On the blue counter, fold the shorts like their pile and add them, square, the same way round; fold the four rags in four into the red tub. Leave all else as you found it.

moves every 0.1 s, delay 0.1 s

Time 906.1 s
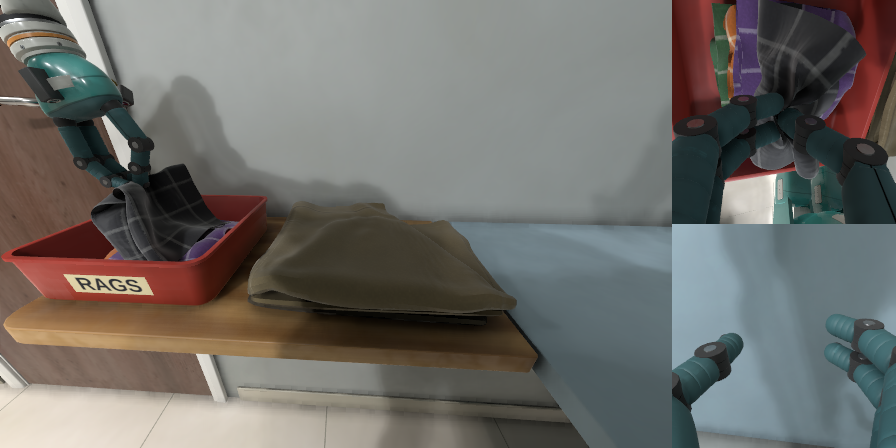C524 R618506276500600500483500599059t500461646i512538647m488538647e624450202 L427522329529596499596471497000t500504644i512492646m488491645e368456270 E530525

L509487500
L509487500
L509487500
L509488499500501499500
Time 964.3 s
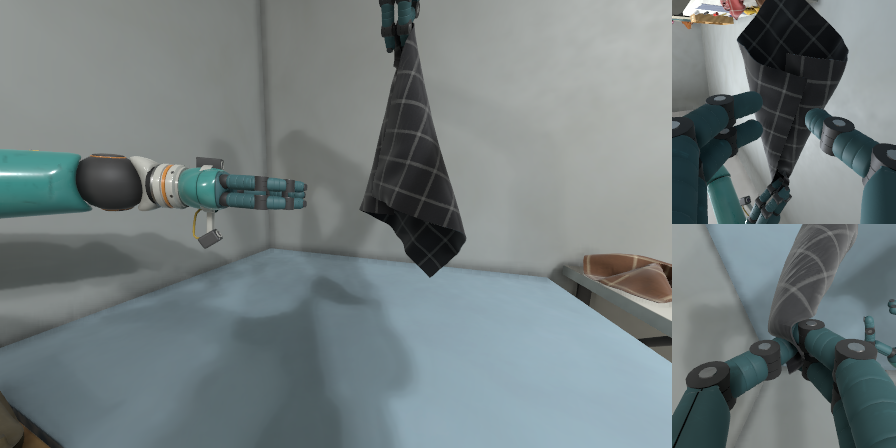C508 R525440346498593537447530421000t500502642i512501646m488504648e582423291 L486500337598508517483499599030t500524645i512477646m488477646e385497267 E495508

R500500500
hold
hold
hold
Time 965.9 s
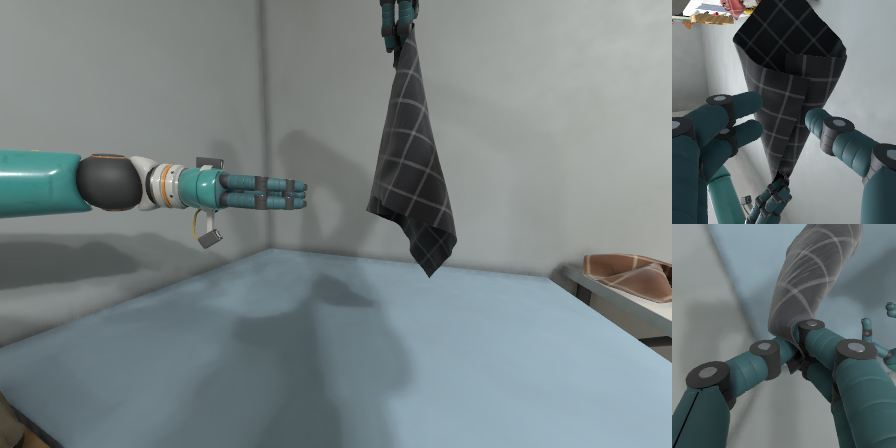C508 R525440346497593537449530420000t500502642i512501646m488504648e582423291 L486501337598508517483499599030t500524645i512477646m488477646e385497267 E495508

hold
hold
hold
Rm500474484
hold
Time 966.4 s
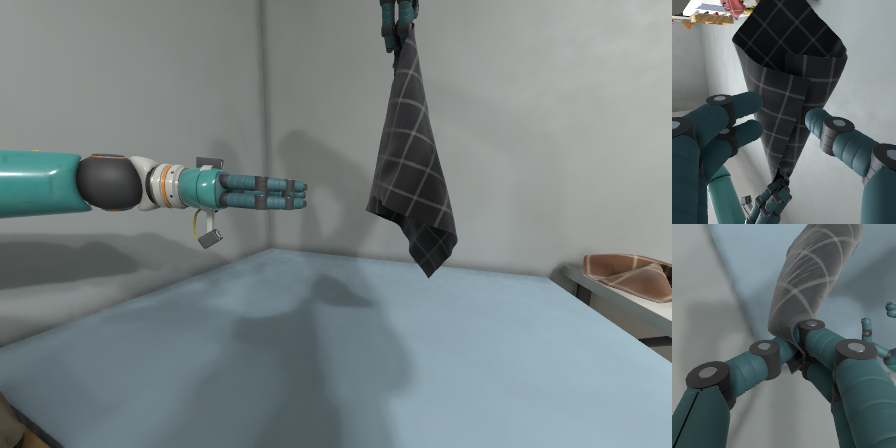C508 R525440346497593537449530420000t500502642i512501646m488504648e582423291 L486501337598508517483499599030t500524645i512477646m488477646e385497267 E495508

hold
hold
hold
hold
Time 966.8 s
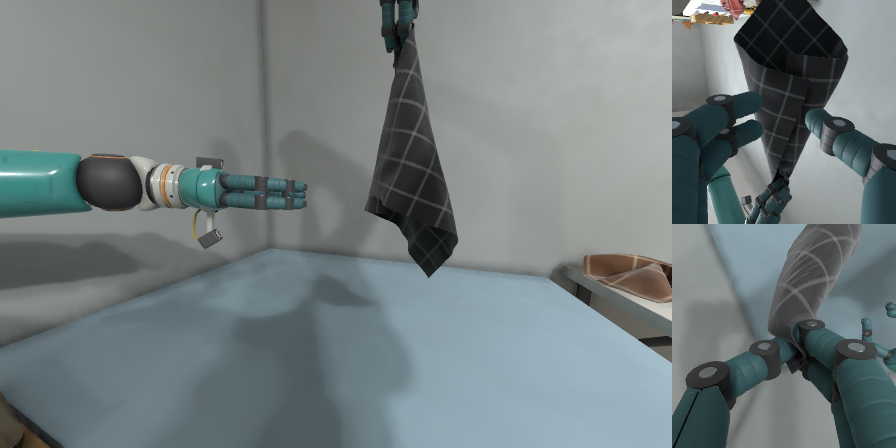C508 R525440346497593537449530420000t500502642i512501646m488504648e582423291 L486501337598508517483499599030t500524645i512477646m488477646e385497267 E495508

hold
hold
hold
hold
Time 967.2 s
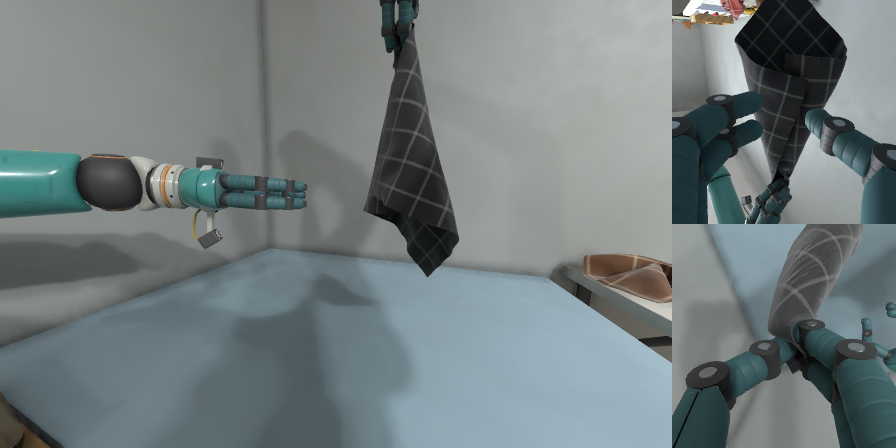C508 R525440346497593537449530420000t500502642i512501646m488504648e582423291 L486501337598508517483499599030t500524645i512477646m488477646e385497267 E495508

hold
hold
hold
hold
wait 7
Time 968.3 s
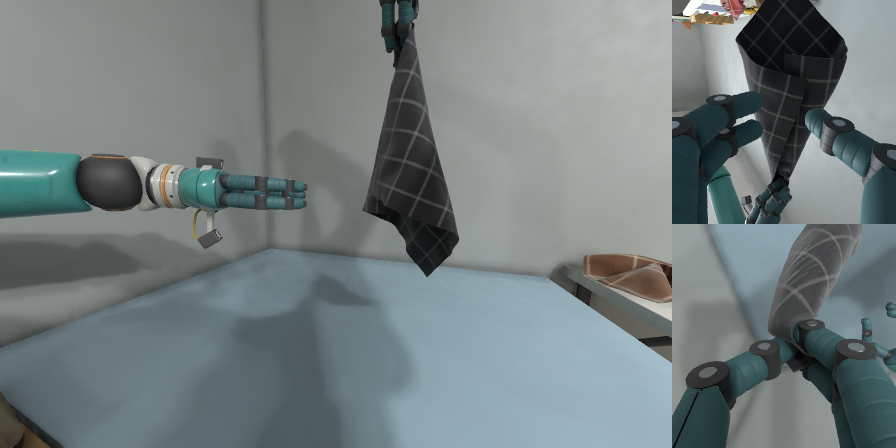C508 R525440346497593537449530420000t500502642i512501646m488504648e582423291 L486501337598508517483499599030t500524645i512477646m488477646e385497267 E495508

hold
hold
hold
hold
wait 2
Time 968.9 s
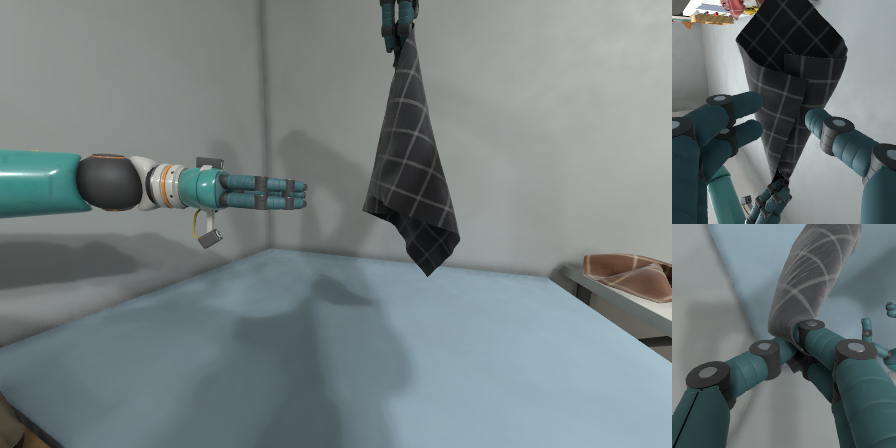C508 R525440346497593537449530420000t500502642i512501646m488504648e582423291 L486501337598508517483499599030t500524645i512477646m488477646e385497267 E495508

hold
hold
hold
hold
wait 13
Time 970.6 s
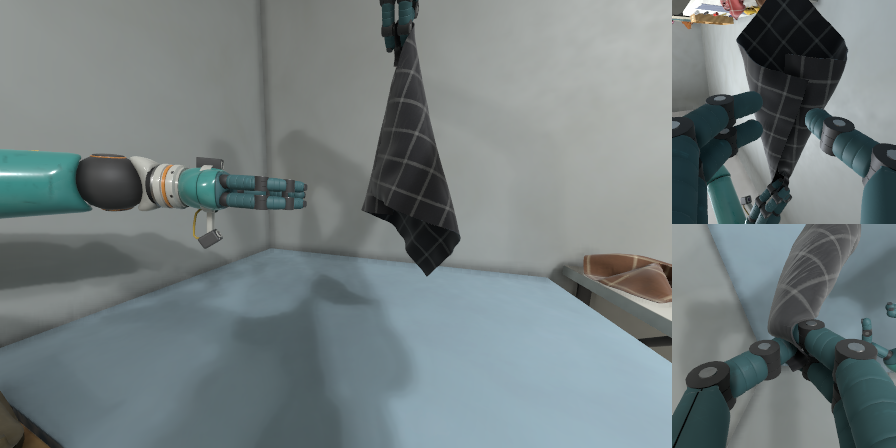C508 R525440346497593537449530420000t500502642i512501646m488504648e582423291 L486501337598508517483499599030t500524645i512477646m488477646e385497267 E495508

hold
hold
hold
hold
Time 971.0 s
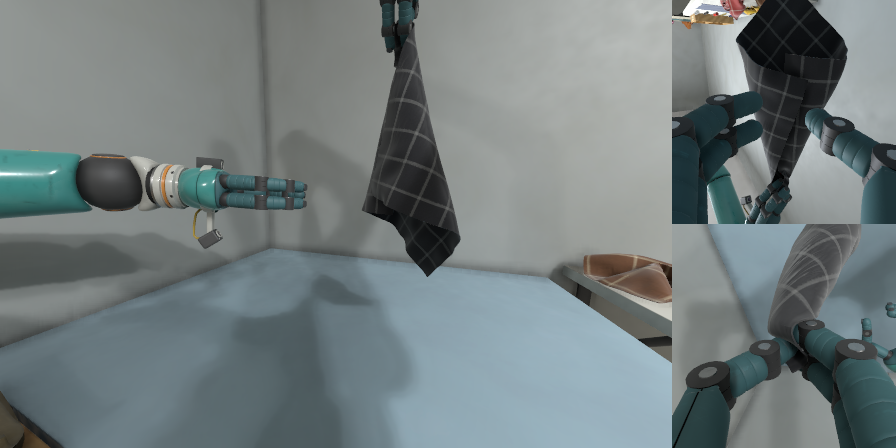C508 R525440346497593537449530420000t500502642i512501646m488504648e582423291 L486501337598508517483499599030t500524645i512477646m488477646e385497267 E495508

hold
hold
hold
hold
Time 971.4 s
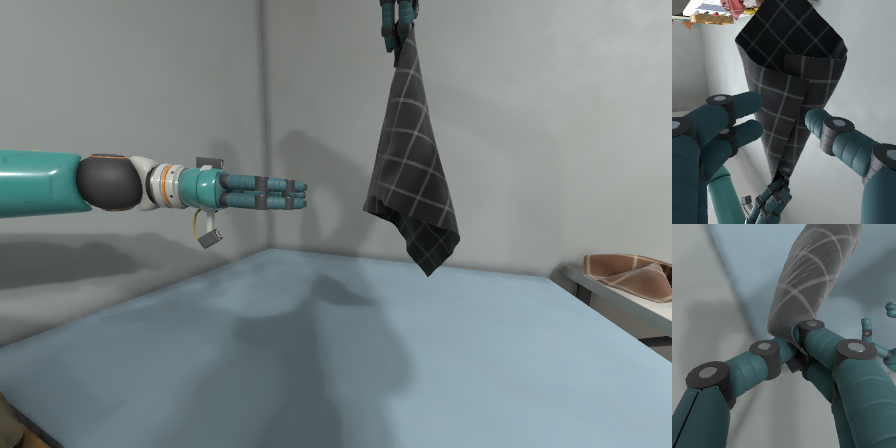C508 R525440346497593537449530420000t500502642i512501646m488504648e582423291 L486501337598508517483499599030t500524645i512477646m488477646e385497267 E495508

hold
hold
hold
hold
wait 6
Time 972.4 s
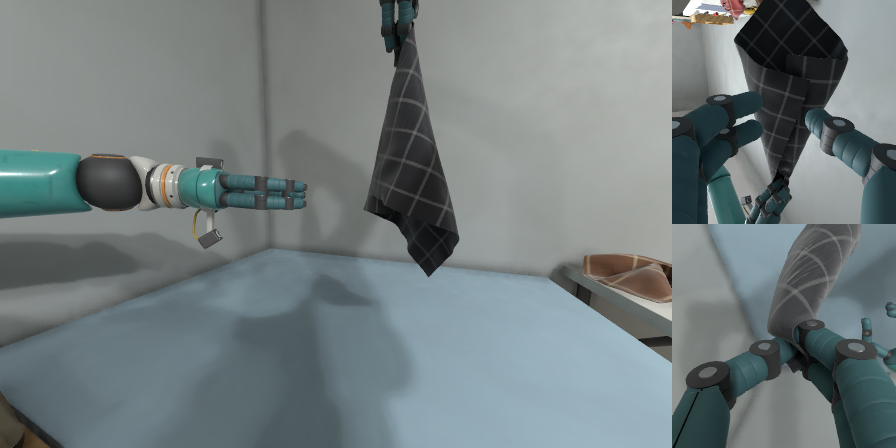C508 R525440346497593537449530420000t500502642i512501646m488504648e582423291 L486501337598508517483499599030t500524645i512477646m488477646e385497267 E495508

hold
hold
hold
hold
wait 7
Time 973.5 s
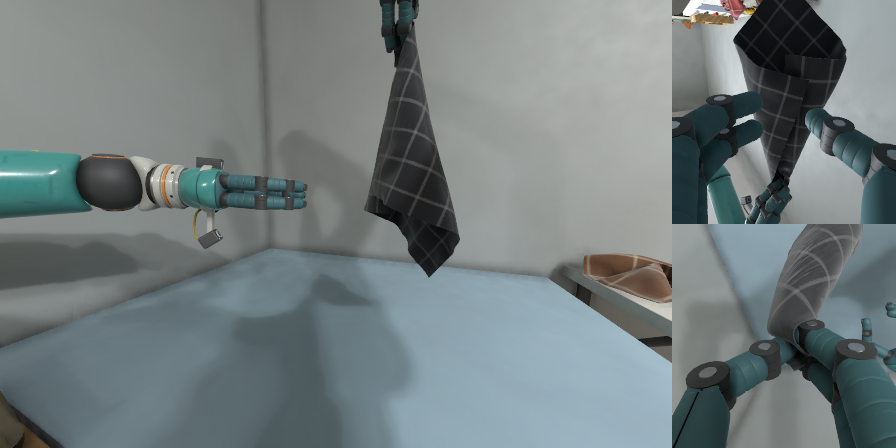C508 R525440346497593537449530420000t500502642i512500646m488504648e582423291 L486501337598508517483499599030t500524645i512477646m488477646e385497267 E495508

hold
hold
hold
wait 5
R500500500500498499500 L502500501t500501500i500499500m500499500
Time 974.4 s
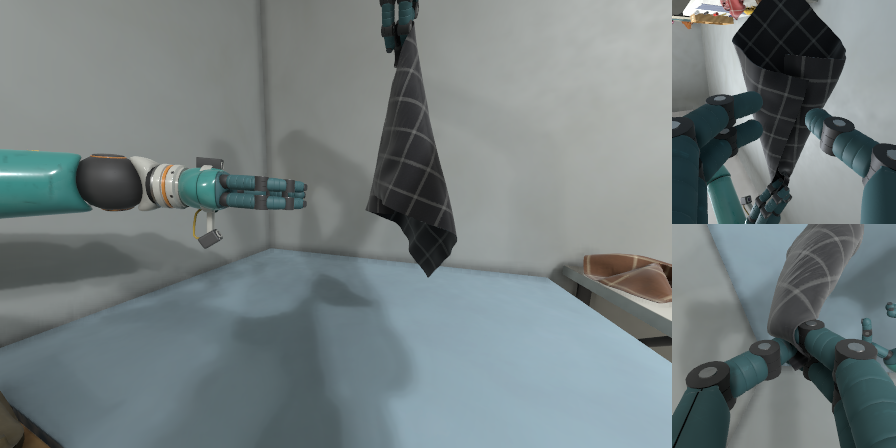C508 R525440346497593537449530420000t500502642i512500646m488505648e582423291 L486501337598508517483499599030t500524645i512477646m488477646e385497267 E495508

R500500500500495499500 L504501502500501499500
R500501500500492500500 L506501503500503499500
R501501500500491500500 L507502504500503499500
R501500500500490500500 L509501505500503499500
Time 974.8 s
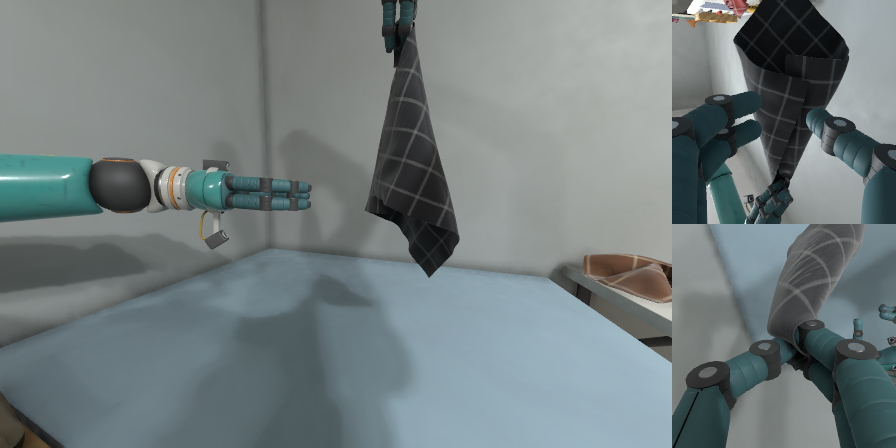C508 R525440346495593536456531416000t500502642i512500646m488505648e583424291 L488501338599506514486500599032t500525645i512476646m488476646e387498268 E495508

R500500500500490501500 L508502505500503499500
R500500500500490501500 L508502505500504499500
R501500501500490500500e505500498 L508502504500504498500
R501500501500490500500 L509501504500503498500
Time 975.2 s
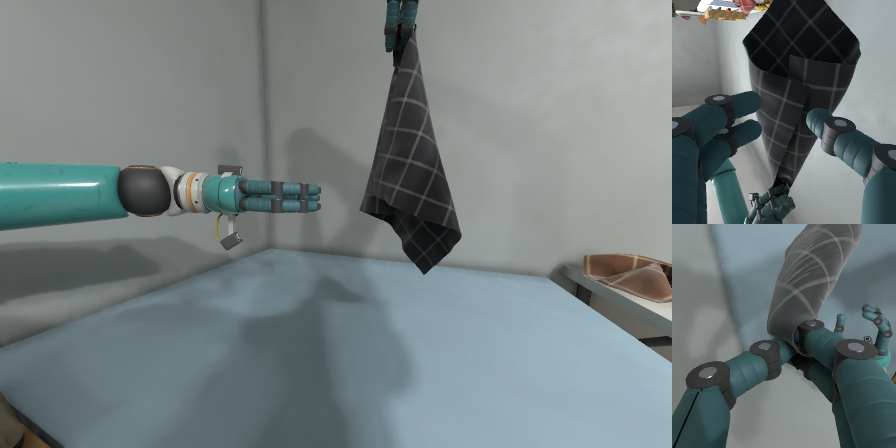C508 R525440346489593535469530410000t500502642i512500646m488505648e585426291 L492502340600505508492500600032t500525645i512476646m488476646e391500272 E495508

R500500500500490500500 L508501505500503499500
R500500500500490500500t500520487 L508502505500503499500
R501500501500490500500 L508502504500503499500
R501500500500490500500 L508501505500503499500
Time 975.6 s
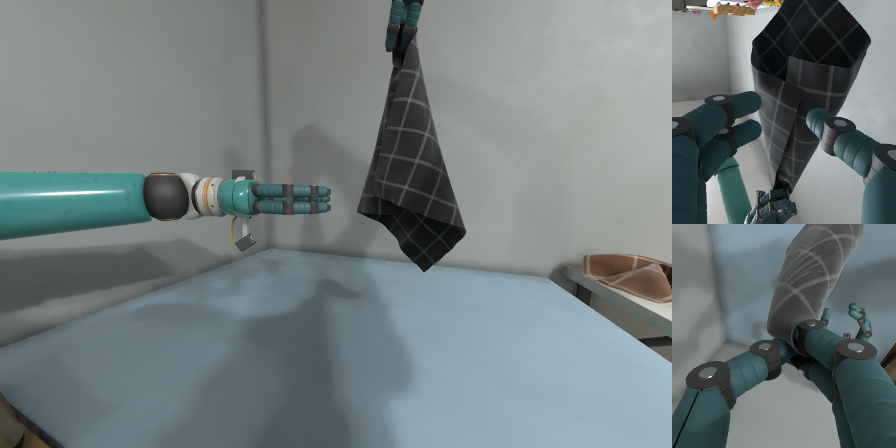C508 R525440346483593533483531406000t500502642i512500646m488505649e587426291 L496502341600502504496500600032t500525645i512476646m488476646e397502276 E495508

R500500500500490500500 L509501505500503499500
R500500500500490500500 L509502504500503499500
R500500500500490500500 L508501504500503499500
R500500501500492500500 L506501504500503499500
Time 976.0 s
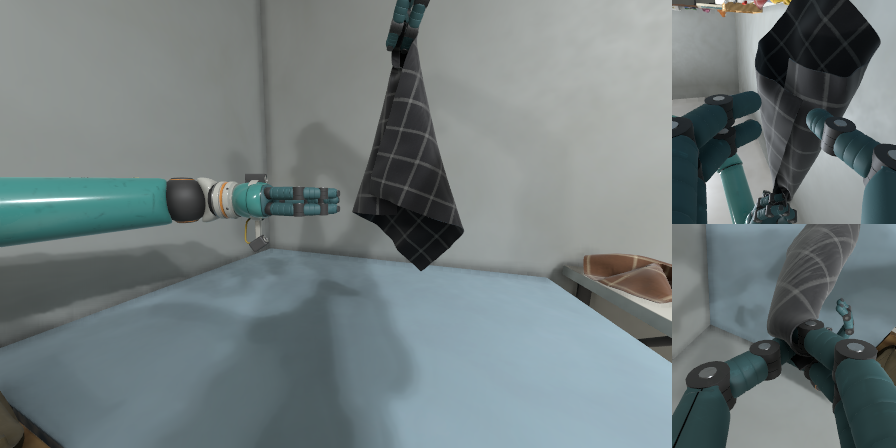C508 R525440346478593530498531405000t500502642i512500646m488506649e588428291 L499503343600501499501500600032t500525645i512476646m488476646e402502279 E495508

R500500501500495500500 L504501503
hold
R500500499500499500500
L500500500
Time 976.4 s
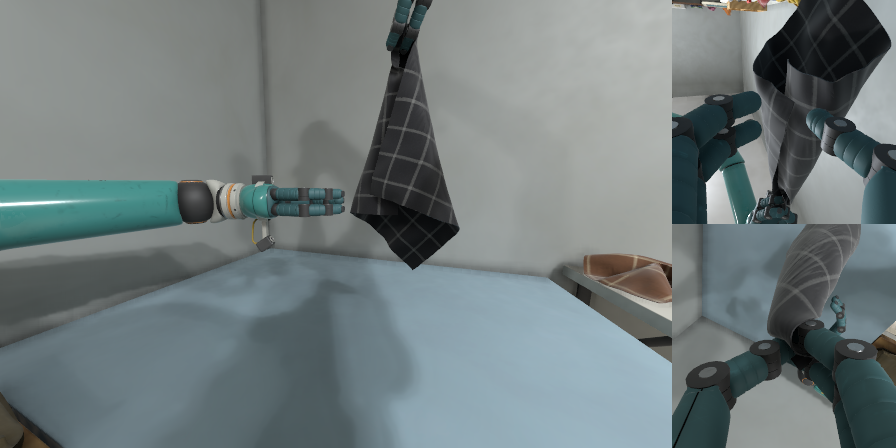C508 R525440346476593529504531405000t500502642i512500646m488505649e588429292 L501503344600500497503500600032t500525645i512476646m488476646e406503281 E495508

hold
hold
hold
hold
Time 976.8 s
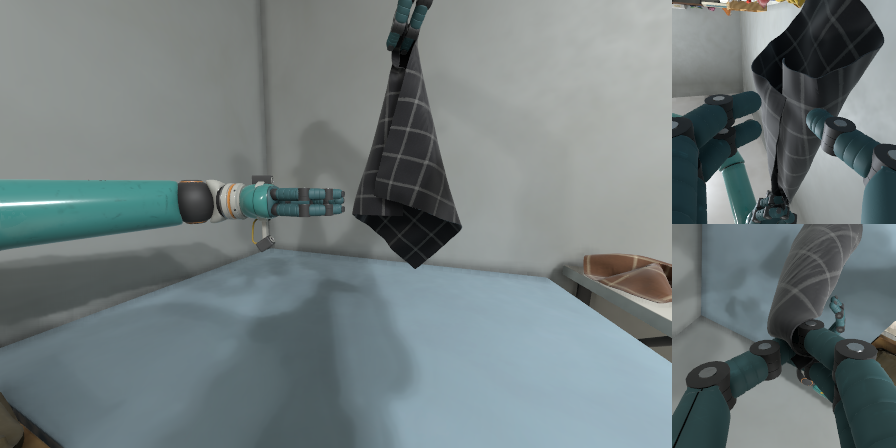C508 R525440346476593529505531405000t500502642i512500646m488506649e588429292 L501503344600500497503500600032t500525645i512476646m488476646e406503281 E495508

hold
hold
hold
hold
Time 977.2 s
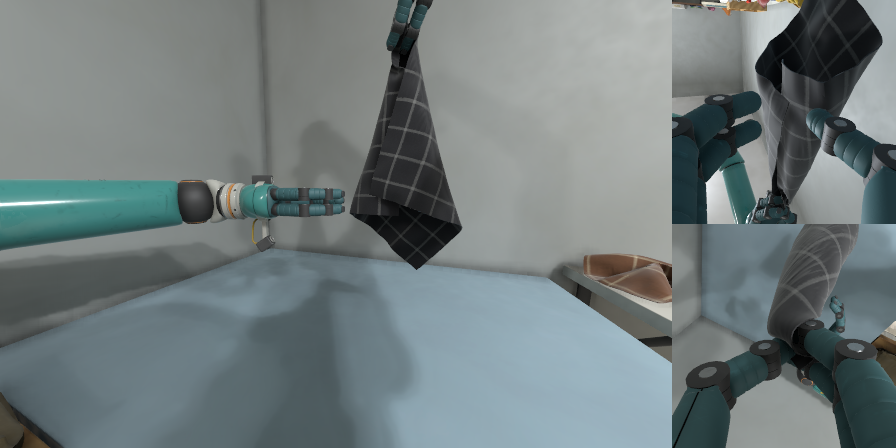C508 R525440346476593529505531405000t500502642i512500646m488505649e588429292 L501503344600500497503500600032t500525645i512476646m488476646e406503281 E495508

hold
hold
hold
hold
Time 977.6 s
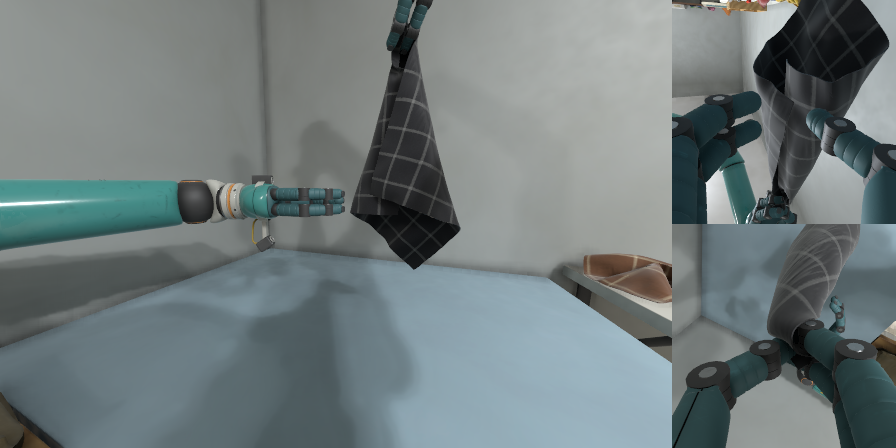C508 R525440346476593529505531405000t500502642i512500646m488505649e588429292 L501503344600500497503500600032t500525645i512476646m488476646e406503281 E495508

hold
hold
hold
hold
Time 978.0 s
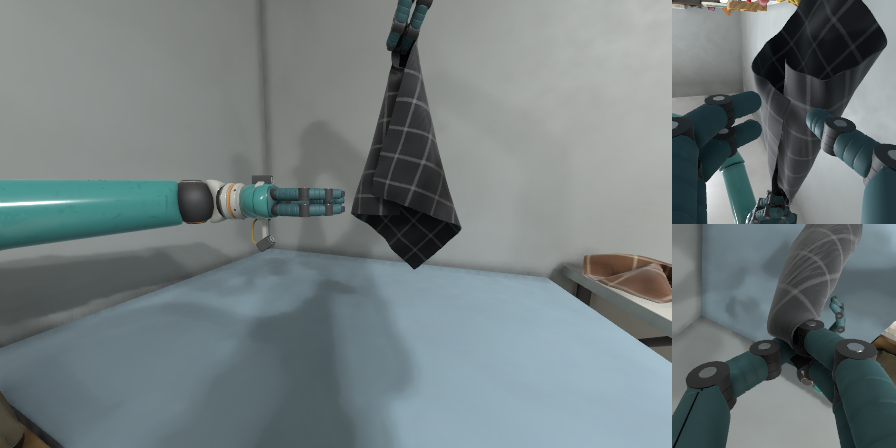C508 R525440346476593529505531405000t500502642i512500646m488505649e588429292 L501503344600500497503500600032t500525645i512476646m488476646e406503281 E495508

hold
hold
hold
hold
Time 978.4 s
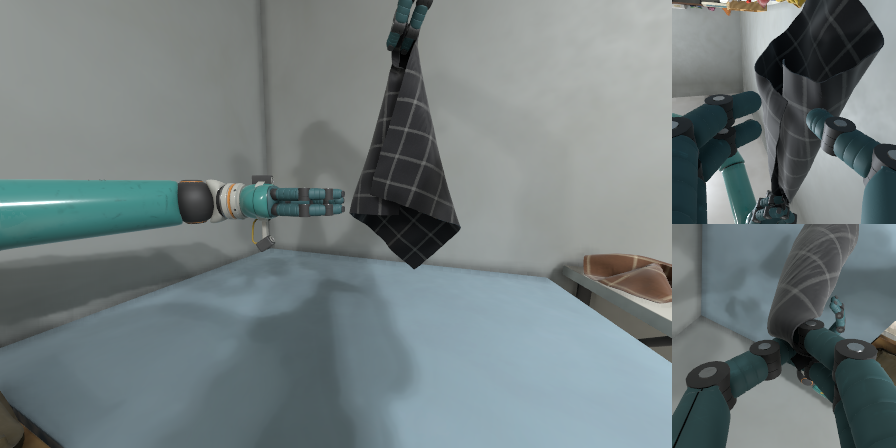C508 R525440346476593529505531405000t500502642i512500646m488505649e588429292 L501503344600500497503500600032t500525645i512476646m488476646e406503281 E495508

hold
hold
hold
hold
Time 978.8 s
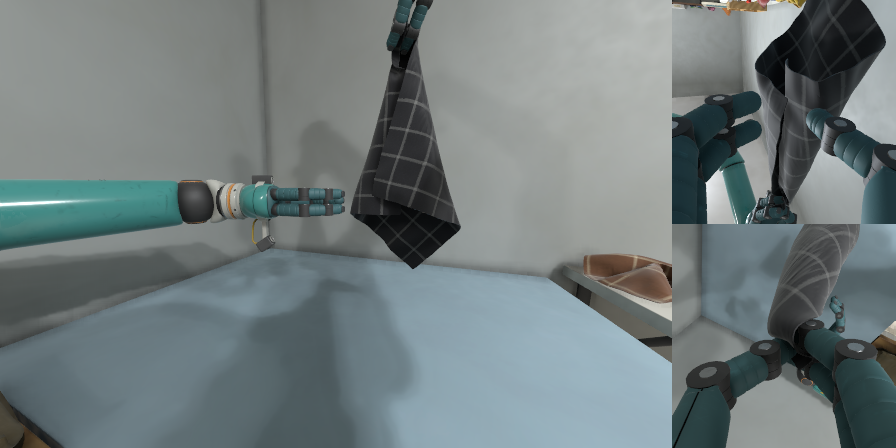C508 R525440346476593529505531405000t500502642i512500646m488506649e588429292 L501503344600500497503500600032t500525645i512476646m488476646e406503281 E495508

hold
hold
hold
hold
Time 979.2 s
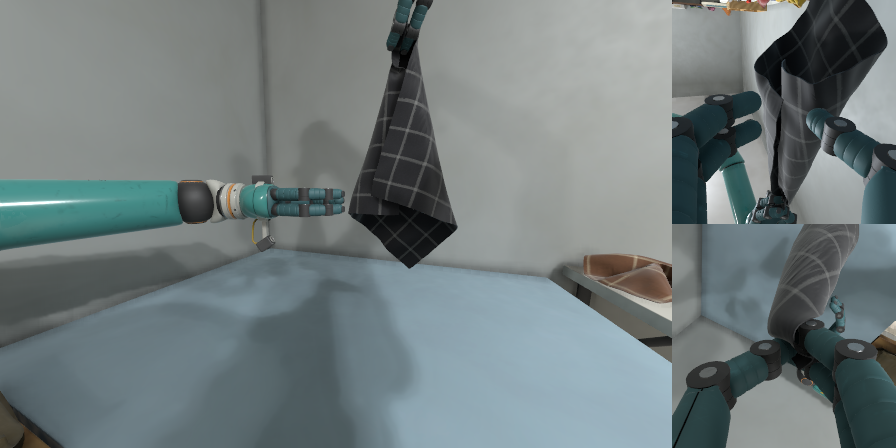C508 R525440346476593529505531405000t500502641i512501646m488506649e588429292 L501503344600500497503500600032t500525645i512476646m488476646e406503281 E495508

hold
hold
hold
hold
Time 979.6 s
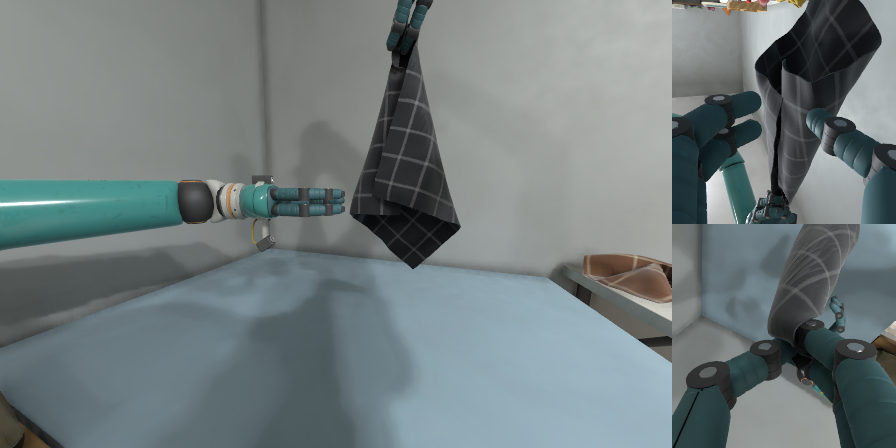C508 R525440346476593529505531405000t500502641i512501646m488506649e588429292 L501503344600500497503500600032t500525645i512476646m488476646e406503281 E495508

hold
hold
hold
hold
hold
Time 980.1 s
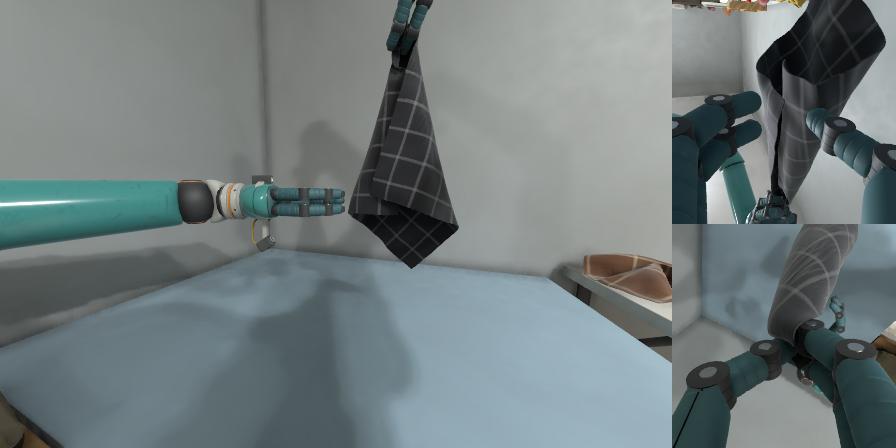C508 R525440346476593529505531405000t500502641i512501646m488506649e588429292 L501503344600500497503500600032t500525645i512476646m488476646e406503281 E495508

hold
hold
hold
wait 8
L501499499500499500500t500497500i500503500m500503500
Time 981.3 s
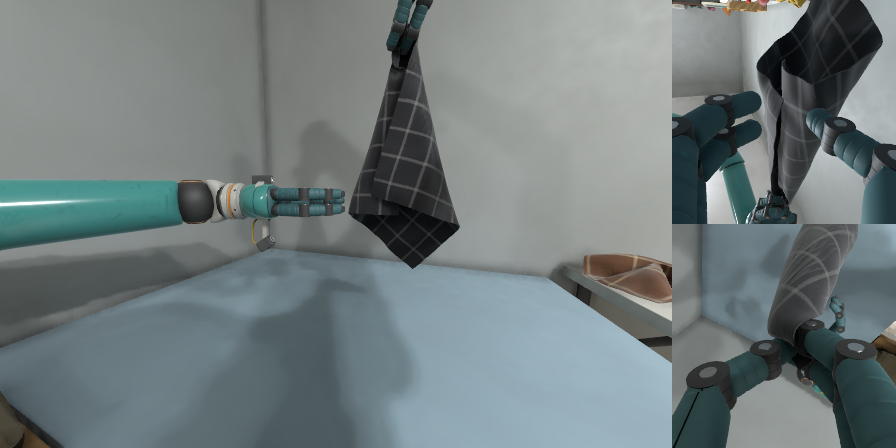C508 R525440346476593529505531405000t500502641i512501646m488506649e588429292 L501503344600500497503500600032t500525645i512476646m488476646e406503281 E495508

L503498498500497500500t500495500i500505500m500504500
L504498497500494500500m500504500
L505497496500493500500t500499500i500501500m500500501
L506496495500492500500t500493498i500505499m500505499
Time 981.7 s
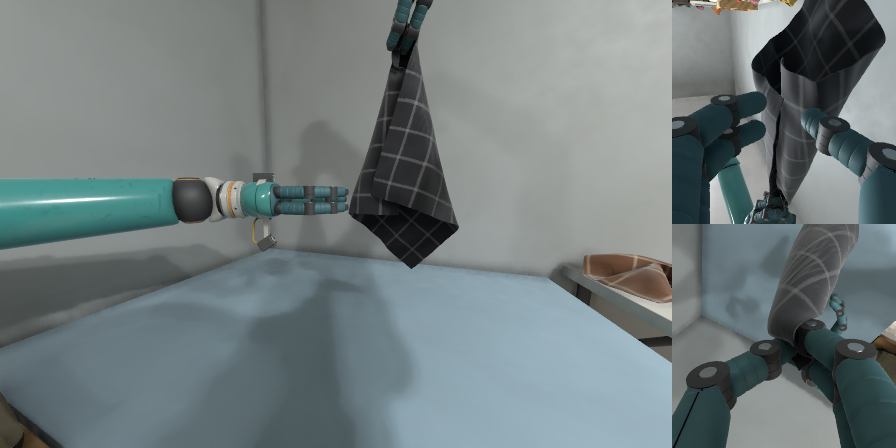C508 R525440346476593529505531405000t500502641i512501646m488506649e588429292 L502502343600500503497500600024t500521645i512480646m488479646e403503280 E495508

L507496495500492500500t500499500i500501500m500502500
L507497495500492500500t500495499i500504499m500504499
L506497495500492500500t500502501i500500501m500500501
L506496495500493500500
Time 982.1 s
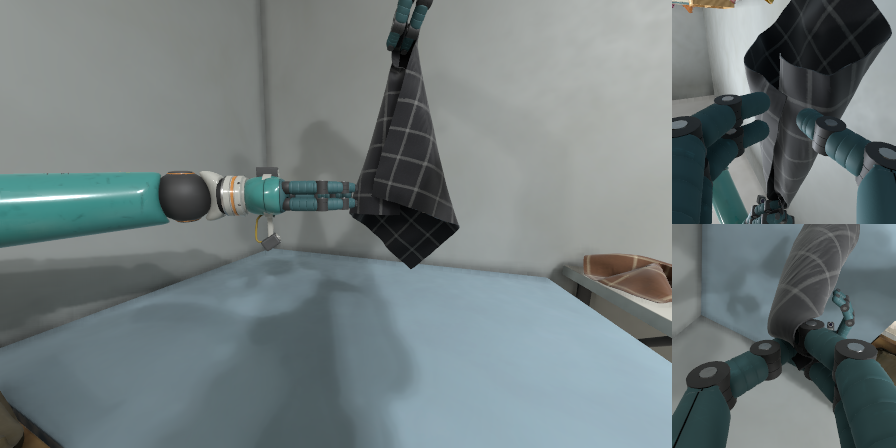C508 R525440346476593529505531405000t500502641i512501646m488506649e588429292 L506500341599500517483500599018t500517645i512483646m488482646e398503276 E495508

L507496495500493500500
L507496495500492500500
L507496495500492500500
L506496496500493500500
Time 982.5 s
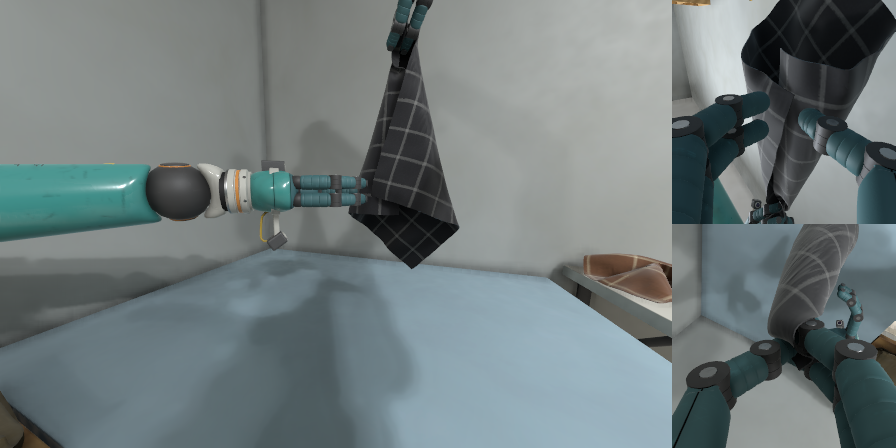C508 R525440346476593529505531405000t500502641i512501646m488506649e588429292 L508499340596500527473500596021t500519645i512482647m488481647e396502275 E495508

L507497497500495500500
L508498499
L508499500500499500500
L508500501
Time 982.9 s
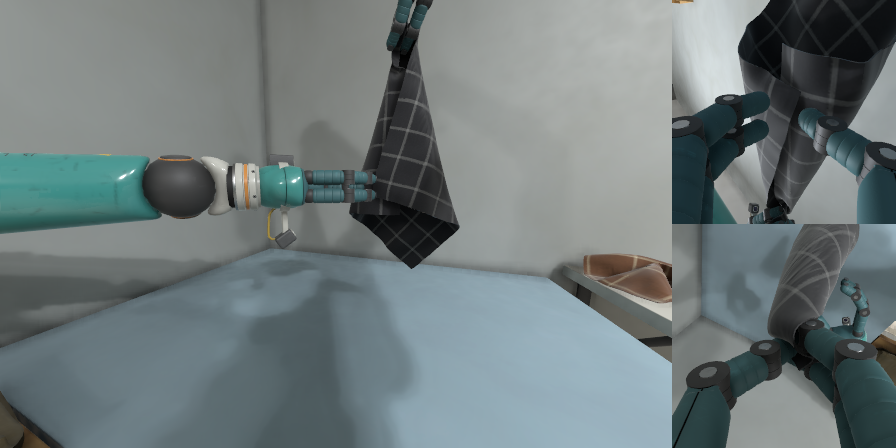C508 R525440346476593529505531405000t500502641i512501646m488506649e588429292 L512498339594500533467500594021t500519645i512482647m488481647e395499276 E495508

L508500501
L507500501
L505500501
hold
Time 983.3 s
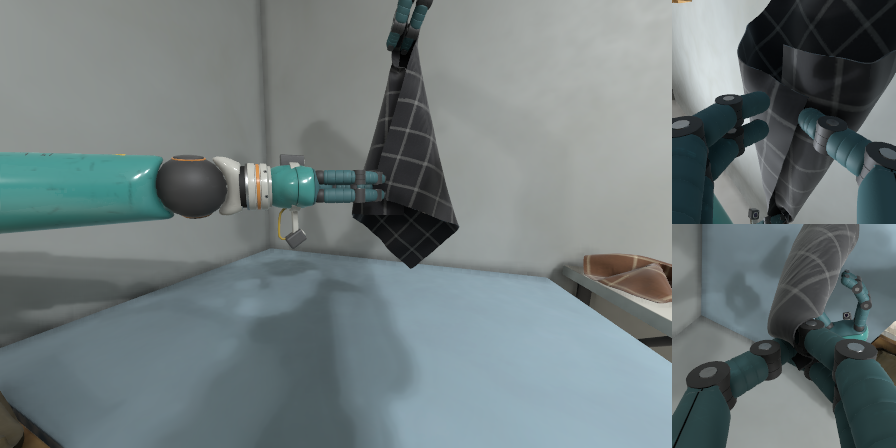C508 R525440346476593529505531405000t500502641i512501646m488506649e588429292 L515498339594500533467500594021t500519645i512482647m488481647e398499278 E495508

hold
hold
hold
hold
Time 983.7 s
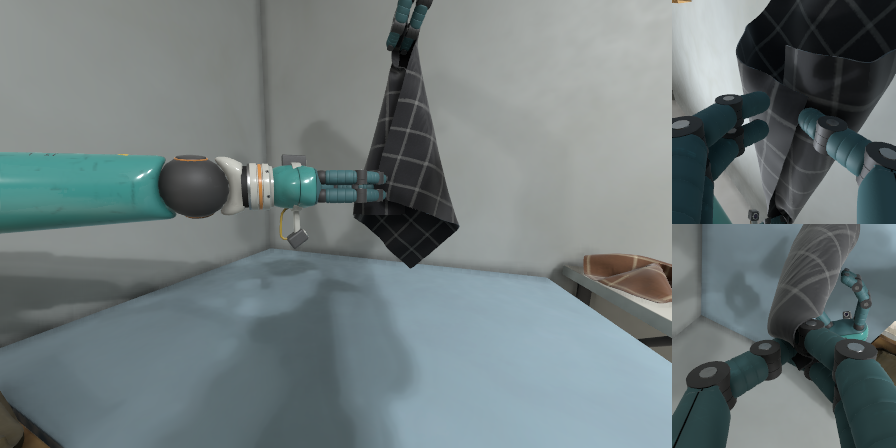C508 R525440346476593529505531405000t500502641i512501646m488506649e588429292 L515498339594500533467500594021t500519645i512482647m488481647e398499278 E495508

hold
hold
L500499502
L500499504
L501499505
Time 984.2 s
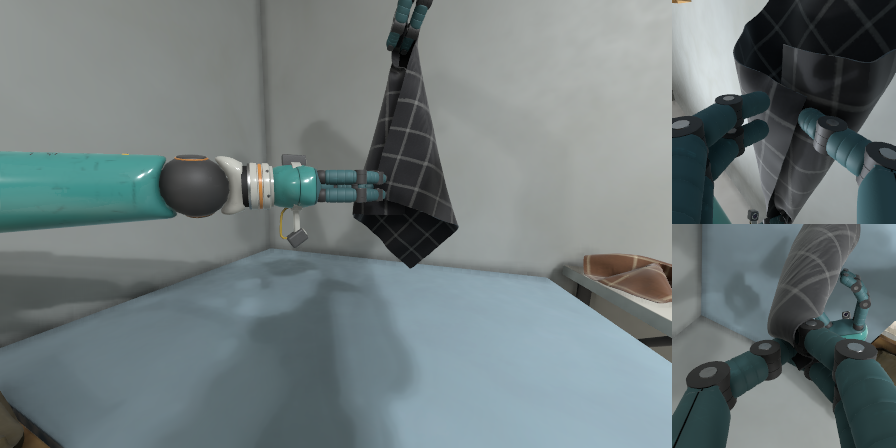C508 R525440346476593529505531405000t500502641i512501646m488506649e588429292 L515497340594500533467500594021t500519645i512482647m488481647e398498278 E495508

L501500505
L501499505
L500499504
hold
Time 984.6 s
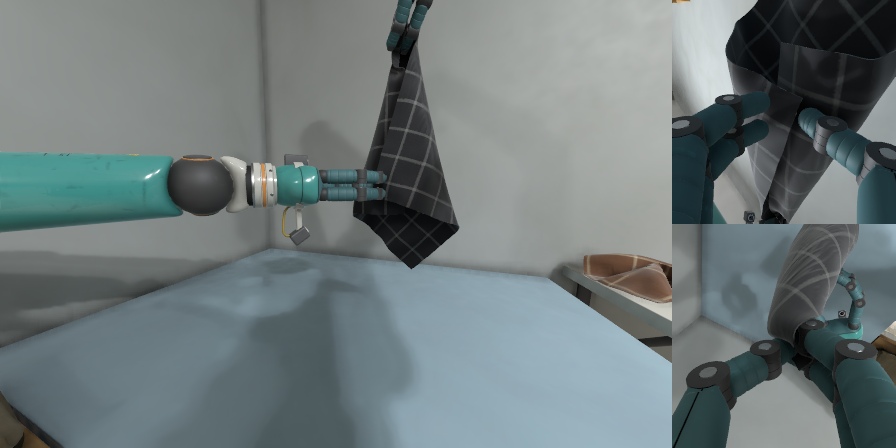C508 R525440346476593529505531405000t500502641i512501646m488506649e588429292 L515497342594500533467500594021t500519645i512482647m488481647e399498279 E495508

L500500501
hold
hold
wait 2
L501500500500498499500
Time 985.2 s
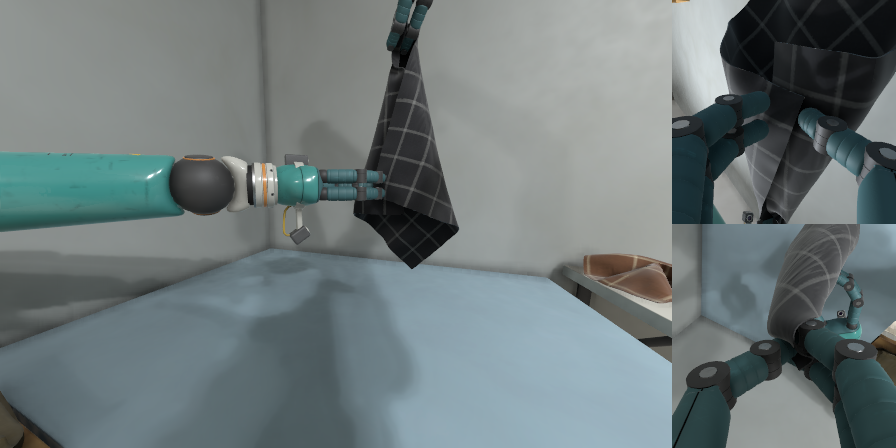C508 R525440346476593529505531405000t500502641i512501646m488506649e588429292 L515497343594500533467500594021t500519645i512482647m488481647e400498279 E495508

L502500501500496499500
L504500501500494500500
L504500502500492501500
L505499501500491500500
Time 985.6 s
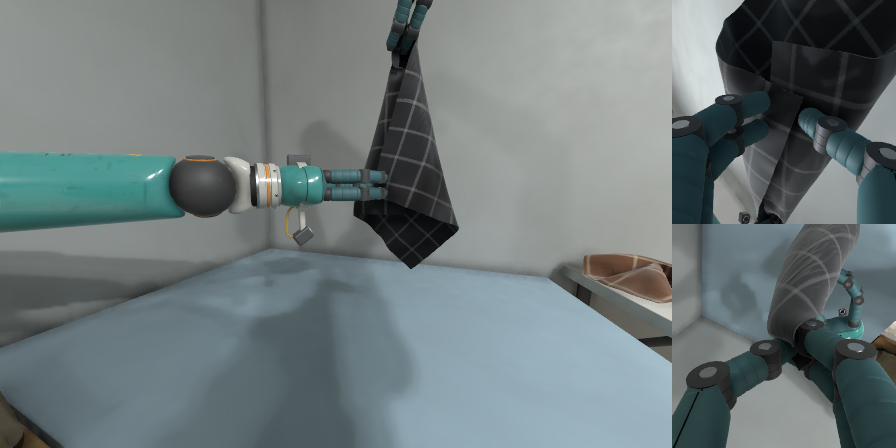C508 R525440346476593529505531405000t500502641i512501646m488506649e588429292 L516497343592499538462500592021t500519645i512482647m488481647e400498280 E495508

L505499501499491500500
L505500501499491500500
L504500502500492500500
L504500500
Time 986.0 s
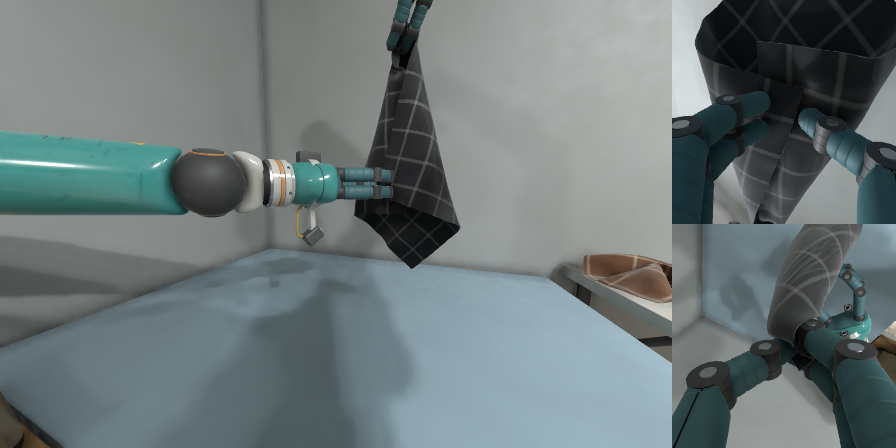C508 R525440346476593529505531405000t500502641i512501646m488506649e588429292 L518497344586500551449501586021t500519645i512482647m488481647e401491282 E495508

L504500498500501500500
L504500497500503500500
L504500497500504500500
L503500498500504500500
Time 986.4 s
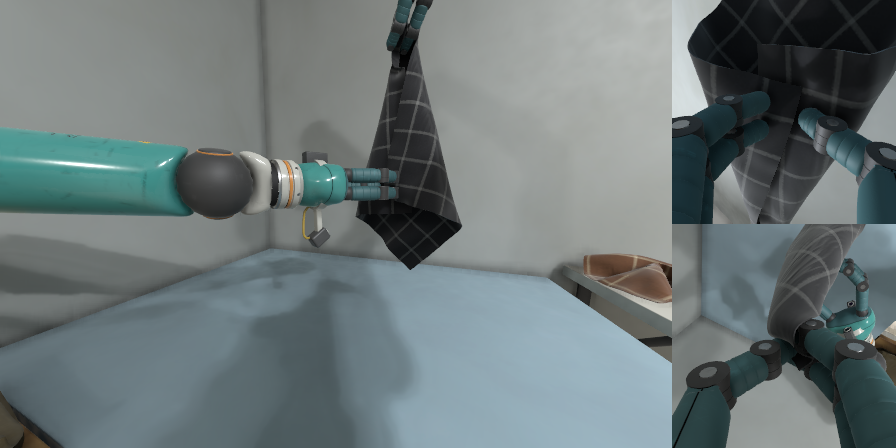C508 R525440346476593529505531405000t500502641i512501646m488506649e588429292 L520497343586500552448500586021t500519645i512482647m488481647e402491283 E495508

L502500498500503500500
hold
hold
hold
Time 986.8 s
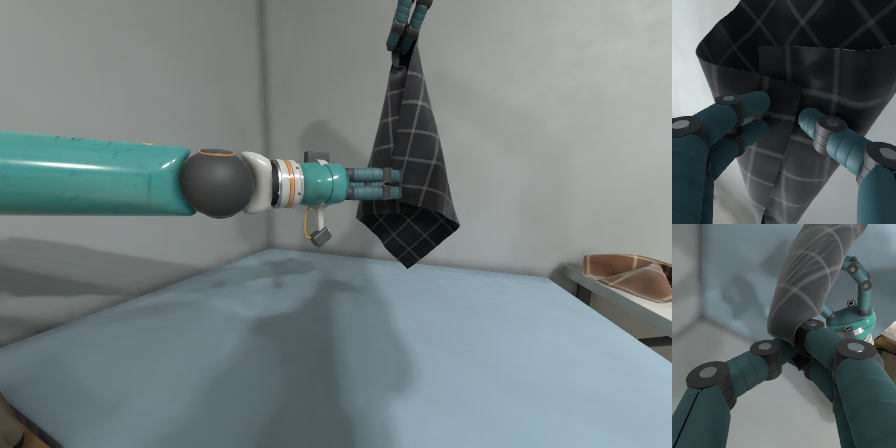C508 R525440346476593529505531405000t500502641i512501646m488506649e588429292 L521497343588500548452500588021t500519645i512482647m488481647e402492283 E495508

hold
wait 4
L499500498
L497499496
L494499493500499500500
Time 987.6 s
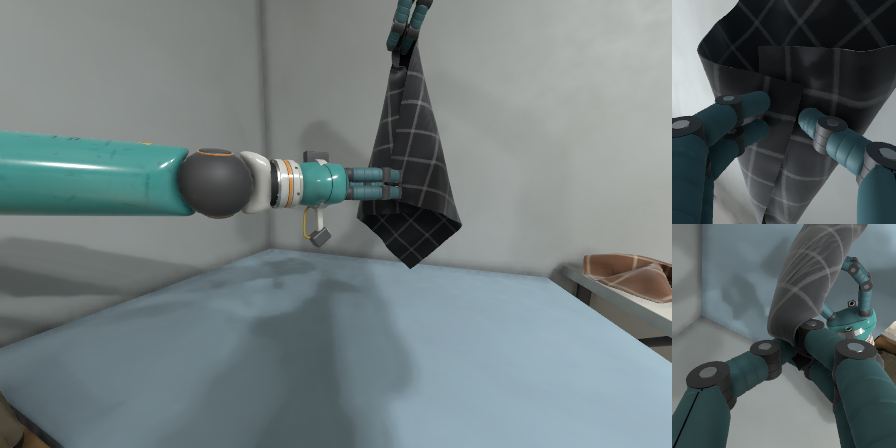C508 R525440346476593529505531405000t500502641i512501646m488506649e588429292 L521497342588500548452500588021t500519645i512482647m488481647e402492283 E495508

L492498491
L491498491500499501500
L492498492500498501500
L494495493
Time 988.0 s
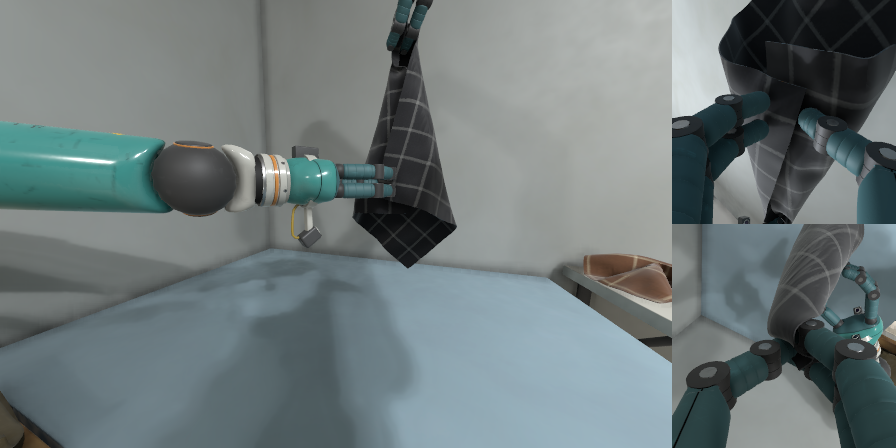C508 R525440346476593529505531405000t500502641i512501646m488506649e588429292 L517496338587500550450500587021t500519645i512482647m488481647e398489281 E495508

L497493493500499500500
L498490495500498500500
L500488496
L500488497500499500500
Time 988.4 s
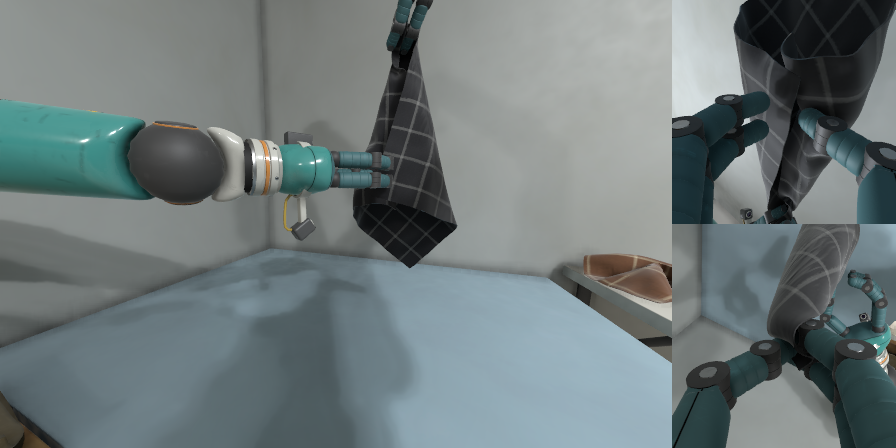C508 R525440346476593529505531405000t500502641i512501646m488506649e588429292 L515492336585500552448500585021t500519645i512482647m488481647e396485281 E495508

L500488497500498500500
L500488496500498500500
L500488496500498500500
L500488496
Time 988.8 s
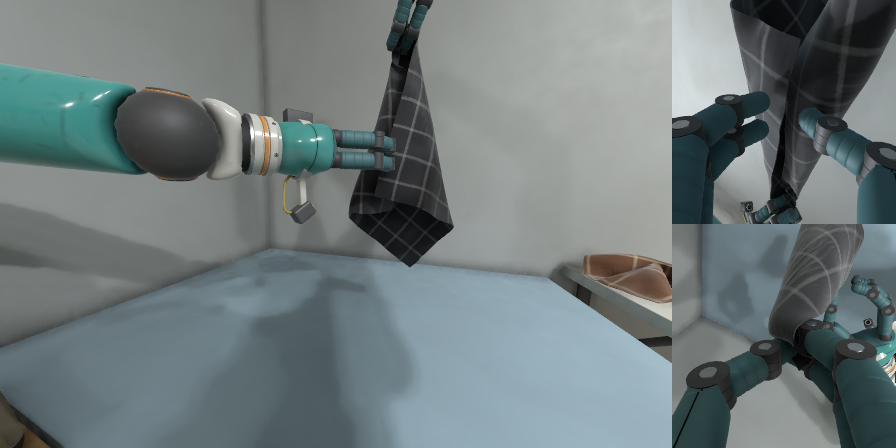C508 R525440346476593529505531405000t500502641i512501646m488506649e588429292 L515487334584500554446500584021t500519645i512482647m488481647e395479281 E495508

L500489497500498500500
L500491498
L500493498
L500496499
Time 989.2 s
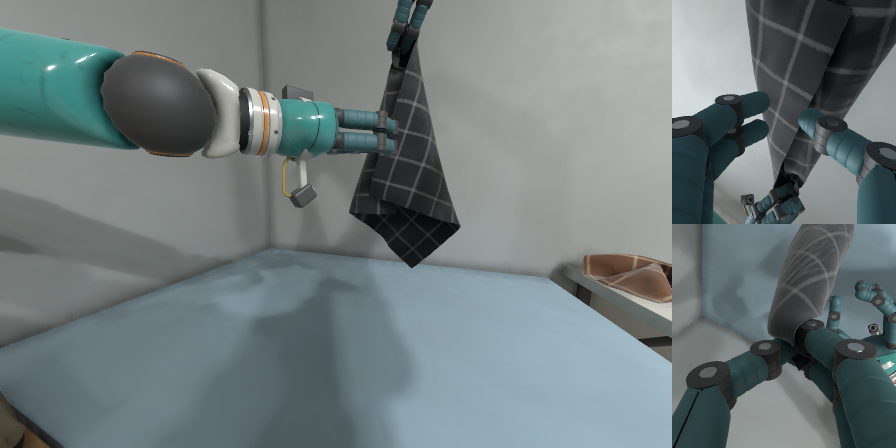C508 R525440346476593529505531405000t500502641i512501646m488506649e588429292 L515483333583500556444500583021t500519645i512482647m488481647e395474282 E495508

hold
hold
hold
hold
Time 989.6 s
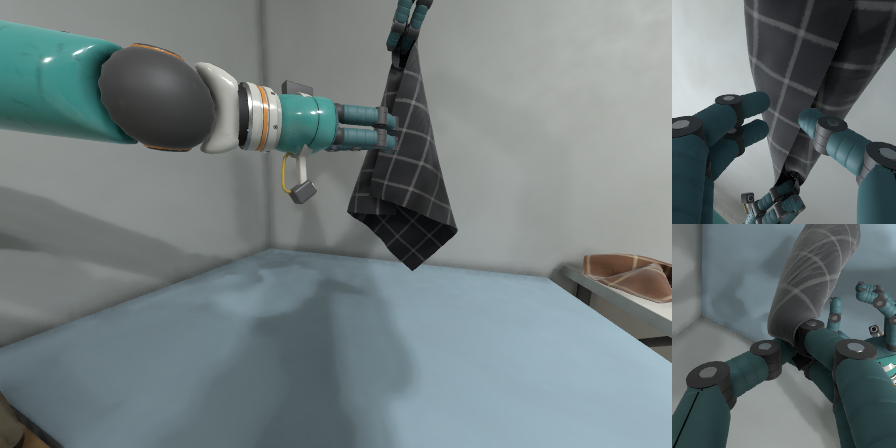C508 R525440346476593529505531405000t500502641i512501646m488506649e588429292 L515482333583500556444500583021t500519645i512482647m488481647e395473282 E495508

hold
hold
hold
hold
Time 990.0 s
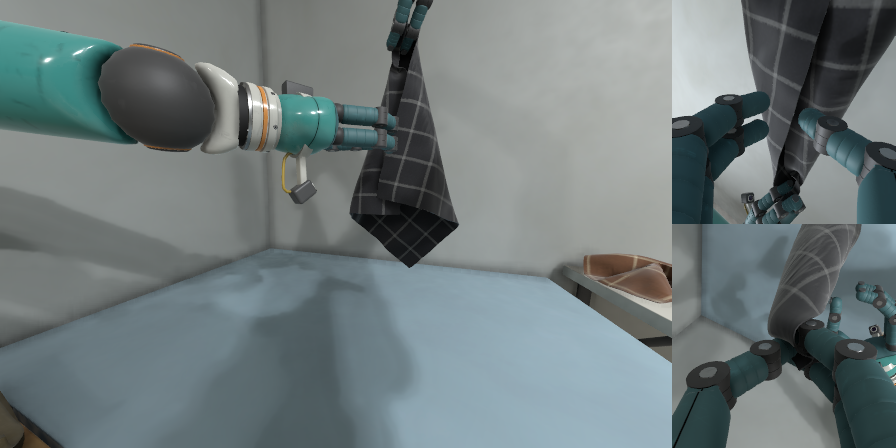C508 R525440346476593529505531405000t500502641i512501646m488506649e588429292 L515482333583500556444500583021t500519645i512482647m488481647e395473282 E495508

hold
hold
hold
hold
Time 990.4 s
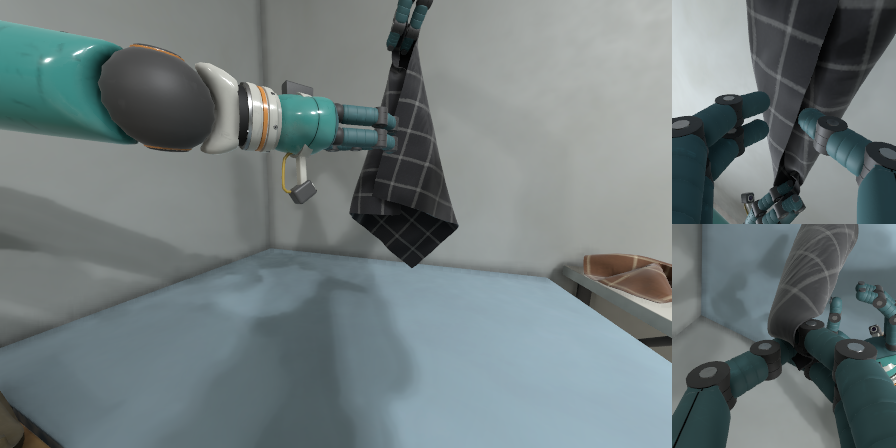C508 R525440346476593529505531405000t500502641i512501646m488506649e588429292 L515482333583500556444500583021t500519645i512482647m488481647e395473282 E495508

hold
hold
hold
hold
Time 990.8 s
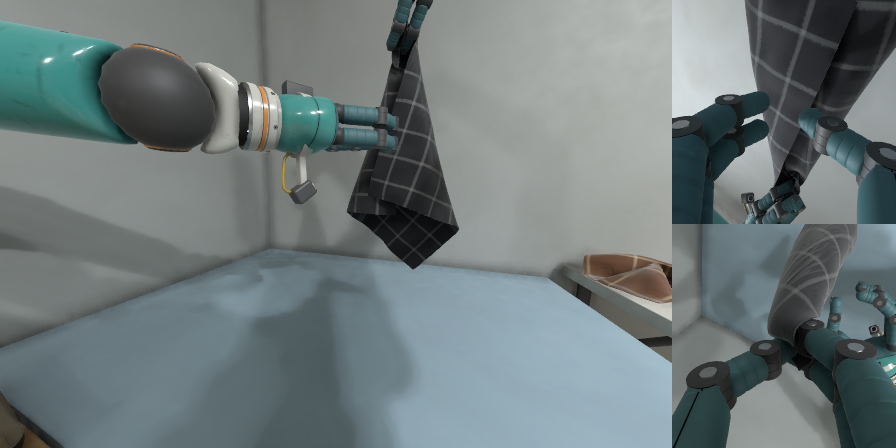C508 R525440346476593529505531405000t500502641i512501646m488506649e588429292 L515482333583500556444500583021t500519645i512482647m488481647e395473282 E495508

hold
hold
hold
hold
